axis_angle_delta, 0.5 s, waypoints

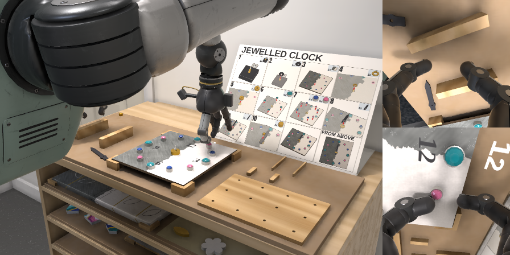R 590 -45 55, 1 0 -100, 97 23 1, 23, tips 0 -22 129, 23 92 137, 0 19 131, -23 92 137. L 494 313 92, 0 0 -100, 91 -42 0, 33, tips 0 26 145, 23 -101 131, 0 -25 147, -23 -102 129. Base. Camera -210 -577 465, 75 56 -36, 59 -80 -1

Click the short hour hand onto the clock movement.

right position: 0.6 0.2 -2.0; rotation: -0.14 -0.01 0.99 0.4; gripper: 2.3; thumb: 0.0 0.0 0.0; index: 0.0 0.9 -0.7; middle: 0.0 0.0 0.0; ring: 0.0 0.9 -0.7
left position: 0.0 0.0 0.0; gripper: 3.3; thumb: 0.0 0.0 0.0; index: 0.0 -0.3 -0.3; middle: 0.0 0.0 0.0; ring: 0.0 -0.1 0.0
base: 0.0 0.0 0.0
